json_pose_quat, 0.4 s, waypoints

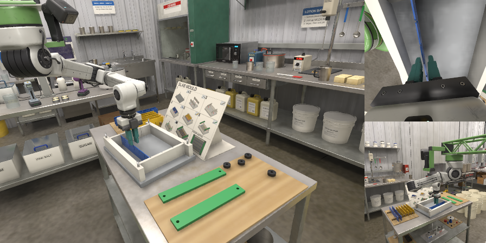R 612 -54 91, 0 0 -100, 99 15 0, 18. Base. Camera 385 -888 526, 46 79 -39, 85 -53 -7
{"arm": {"position": [0.612, -0.054, 0.091], "rotation": [0.000, -0.653, -0.757, -0.002], "gripper": 0.018}, "base": [0.000, 0.000, 0.000]}

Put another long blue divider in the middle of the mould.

{"arm": {"position": [0.669, 0.093, 0.106], "rotation": [0.000, -0.463, -0.886, 0.000], "gripper": 0.021}}
